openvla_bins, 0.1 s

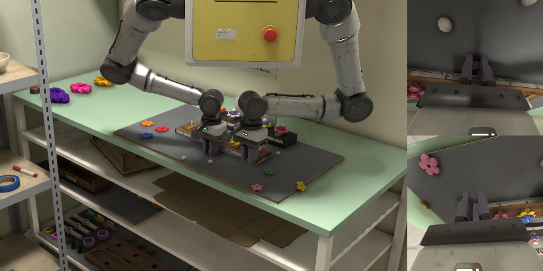R 143 66 1729, -1 91 41, -75 -28 60, 14. L 25 49 1878, -1 91 40, -75 -28 60, 14. Base. Camera 836, 1 -91 -41

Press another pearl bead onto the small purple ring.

130 122 136 128 128 128 1 128 120 127 128 128 128 0 128 128 128
